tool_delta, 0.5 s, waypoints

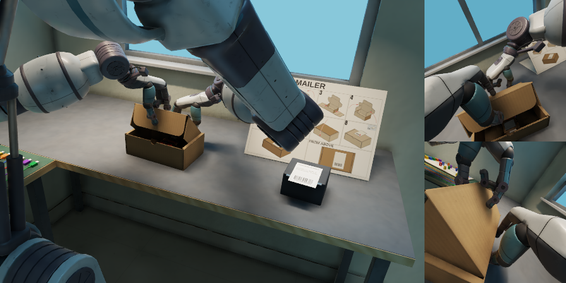R -85 513 1117, -22 97 -2, -89 -19 42, 27, tips 21 25 154, 22 91 155, 9 55 93. L -149 424 1037, 23 97 2, -42 12 -90, 30, tips 21 -23 154, 22 -92 154, 9 -54 93. Base. Camera 575, 2 44 90, 100 -5 0

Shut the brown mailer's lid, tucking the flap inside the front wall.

R500500500500500500501t500500499i499500500m500500500 L487518527531500507498t500498500i500498500m499500500 B500500500
